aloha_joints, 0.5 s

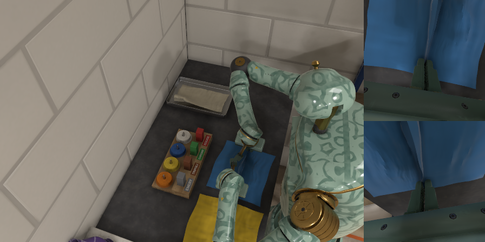R joints 103 26 -111 136 122 -114 67, 303 -158 816, -5 -34 -94, 99 -14 0, 4. L joints 59 36 -66 135 99 -105 21, 338 51 816, -5 -39 -92, -99 14 0, 3. Torso joints 225. Base. Camera 308 688 1987, 21 -61 -77, -96 -27 -5
[1.032, 0.633, -1.151, 2.349, 1.726, -1.838, 0.373, 0.03, 1.794, 0.456, -1.937, 2.382, 2.128, -1.991, 1.172, 0.04, 0.225, 0.000, 0.000, 0.000]

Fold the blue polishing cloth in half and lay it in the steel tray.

[1.063, 0.629, -1.156, 2.357, 1.749, -1.853, 0.401, 0.00, 1.816, 0.457, -1.929, 2.389, 2.154, -1.989, 1.170, 0.06, 0.225, 0.000, 0.000, 0.000]
